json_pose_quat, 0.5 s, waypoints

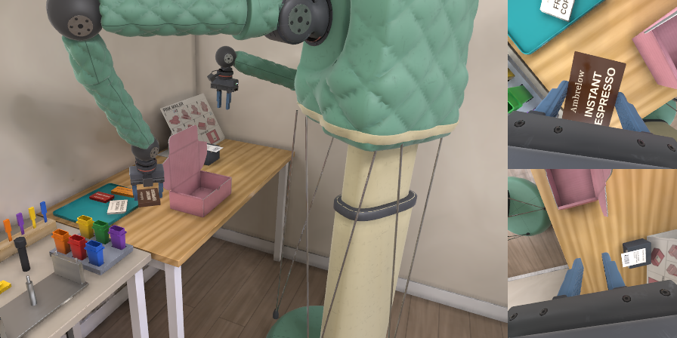R 634 176 362, 4 3 -100, 81 58 5, 31. L 365 600 142, 26 -5 -97, -21 -98 0, 74. Base. Camera -906 921 798, 79 -47 -39, -50 -87 3
{"right": {"position": [0.634, 0.176, 0.362], "rotation": [0.009, 0.456, 0.889, 0.022], "gripper": 0.031}, "left": {"position": [0.365, 0.600, 0.142], "rotation": [0.012, 0.986, -0.103, 0.131], "gripper": 0.074}, "base": [0.000, 0.000, 0.000]}

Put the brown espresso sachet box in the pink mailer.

{"left": {"position": [0.336, 0.497, 0.174], "rotation": [-0.012, 0.988, 0.081, 0.128], "gripper": 0.072}}
